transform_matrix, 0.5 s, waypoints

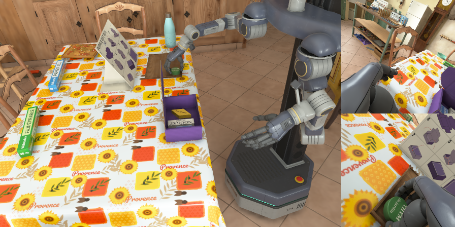R 445 -417 790, 0 0 -100, 100 -9 0, 52, tips 15 10 125, 21 76 126, 4 79 125, -12 71 121, -27 89 109. L 394 321 930, 57 -65 -50, -75 -66 0, 96, tips 15 12 123, 21 -106 124, 4 -106 125, -12 -107 122, -28 -105 102. Base. Camera 826 941 1593, -18 -76 -62, -95 30 -8
right matrix: 0.092 0.996 0.000 0.445 0.996 -0.092 0.001 -0.417 0.001 0.000 -1.000 0.790; gripper: 0.052; thumb: 0.015 0.010 0.125; index: 0.021 0.076 0.126; middle: 0.004 0.079 0.125; ring: -0.012 0.071 0.121; little: -0.027 0.089 0.109
left matrix: 0.333 -0.748 0.573 0.394 -0.376 -0.663 -0.647 0.321 0.865 0.000 -0.502 0.930; gripper: 0.096; thumb: 0.015 0.012 0.123; index: 0.021 -0.106 0.124; middle: 0.004 -0.106 0.125; ring: -0.012 -0.107 0.122; little: -0.028 -0.105 0.102
base: 0.000 0.000 0.000

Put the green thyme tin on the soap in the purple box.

right matrix: 0.092 0.996 0.000 0.447 0.996 -0.092 0.001 -0.405 0.001 0.000 -1.000 0.835; gripper: 0.034; thumb: 0.016 0.025 0.124; index: 0.021 0.070 0.125; middle: 0.004 0.074 0.125; little: -0.027 0.090 0.109
left matrix: 0.333 -0.748 0.573 0.394 -0.376 -0.663 -0.647 0.321 0.865 0.000 -0.503 0.930; ring: -0.012 -0.106 0.122; little: -0.028 -0.104 0.102
